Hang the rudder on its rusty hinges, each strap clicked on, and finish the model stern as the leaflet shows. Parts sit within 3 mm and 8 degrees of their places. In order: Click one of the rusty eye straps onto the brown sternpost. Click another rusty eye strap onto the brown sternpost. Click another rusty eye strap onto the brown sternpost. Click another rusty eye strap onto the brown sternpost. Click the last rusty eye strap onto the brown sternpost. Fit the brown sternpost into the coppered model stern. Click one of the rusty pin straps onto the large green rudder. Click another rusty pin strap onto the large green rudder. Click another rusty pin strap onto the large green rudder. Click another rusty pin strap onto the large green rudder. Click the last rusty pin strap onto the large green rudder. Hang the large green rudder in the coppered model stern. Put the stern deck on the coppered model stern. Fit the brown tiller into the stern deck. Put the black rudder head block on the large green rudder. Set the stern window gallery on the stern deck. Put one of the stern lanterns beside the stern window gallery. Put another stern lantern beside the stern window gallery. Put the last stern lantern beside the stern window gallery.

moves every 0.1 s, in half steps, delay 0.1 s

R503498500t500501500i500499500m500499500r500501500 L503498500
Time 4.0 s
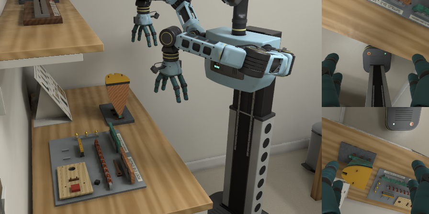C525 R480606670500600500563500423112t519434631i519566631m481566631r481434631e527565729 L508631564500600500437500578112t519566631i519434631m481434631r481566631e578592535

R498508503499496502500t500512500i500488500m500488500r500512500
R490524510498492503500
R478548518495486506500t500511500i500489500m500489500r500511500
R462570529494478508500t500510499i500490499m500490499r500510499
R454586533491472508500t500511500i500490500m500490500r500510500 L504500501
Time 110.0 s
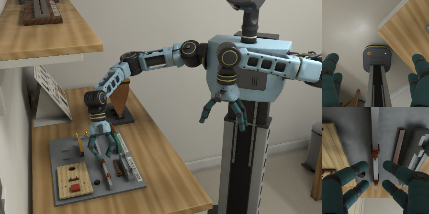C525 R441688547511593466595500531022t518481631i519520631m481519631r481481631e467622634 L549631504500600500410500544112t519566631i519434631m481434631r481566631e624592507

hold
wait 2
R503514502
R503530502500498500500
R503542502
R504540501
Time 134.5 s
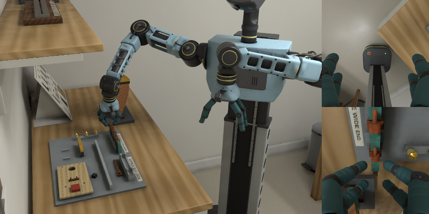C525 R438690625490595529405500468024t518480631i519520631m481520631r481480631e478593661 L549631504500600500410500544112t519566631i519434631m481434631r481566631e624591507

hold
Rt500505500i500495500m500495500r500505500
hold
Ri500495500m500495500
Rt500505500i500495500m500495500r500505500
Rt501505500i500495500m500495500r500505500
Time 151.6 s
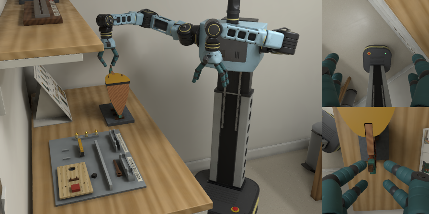C525 R431641697503600492403501477026t519479631i519521631m481521631r481479631e481595758 L551631598500600500410500544112t519566631i519434631m481434631r481566631e626592601

R486482476502544501500
R486484476500544500500
R486488476502542501500
R487492477502538501500
R490494480502530501500
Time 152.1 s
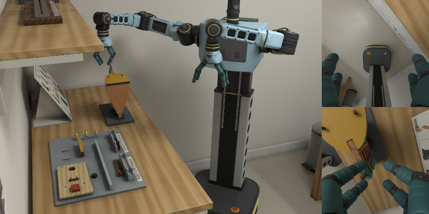C525 R427638692501600493400501509026t519479631i519521631m481521631r481479631e477597753 L551631598500600500410500544112t519566631i519434631m481434631r481566631e626592601

R494496485499522502500
hold
R501498498499506502500
hold
hold
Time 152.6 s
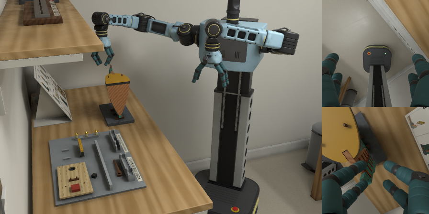C525 R425638690499600493402501521026t519479631i519521631m481521631r481479631e475599750 L551631598500600500410500544112t519566631i519434631m481434631r481566631e626592601

hold
Rt500496501i500504501m500504501r500496501
Rt500477503i500523503m500523503r500477503
Rt500454499i500545499m500550497r500455499
Rt500444490i500561487m500563485r500440487
Rt500452483i500553481m500555479r500447481
Rt499469482i500537480r500463480
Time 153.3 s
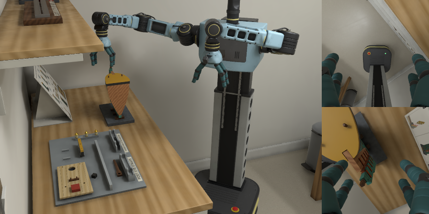C525 R425638690499600493402501521103t519438632i519557632m481560632r481443632e475599750 L551631598500600500410500544112t519566631i519434631m481434631r481566631e626592601

Rt499483487m500516488
hold
Rt500497497
B501501500
B505503500
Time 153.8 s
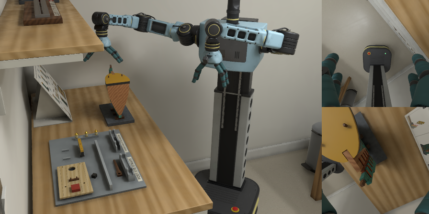C525 R425638690499600493402501521112t518406613i519592615m481593614r481408614e475599750 L551631598500600500410500544112t519566631i519434631m481434631r481566631e626592601

B512505500
B518508500
B524511500
B530514500
B535517500
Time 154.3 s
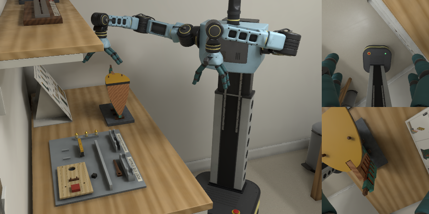C525 R425638682499600493402501521112t518408614i519592615m481593614r481408614e475600742 L551631590500600500410500544112t519566631i519434631m481434631r481566631e626592594

B540519500
B544521500
B548523500
B552525500
B555526500
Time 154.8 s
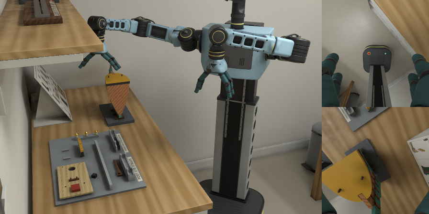C525 R425638658499600493402501521112t518408614i519592615m481593614r481408614e475600718 L551631566500600500410500544112t519566631i519434631m481434631r481566631e626592569

B557527500
B559528500
B561529500
B561529500
B560529500
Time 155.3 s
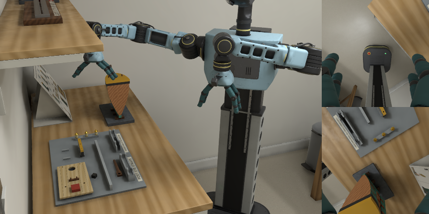C525 R425638628499600493402501521112t518408614i519592615m481593614r481408614e475600684 L550631536500600500410500544112t519566631i519434631m481434631r481566631e626592536

B559528500
B558528500
B556527500
B553525500
B550523500
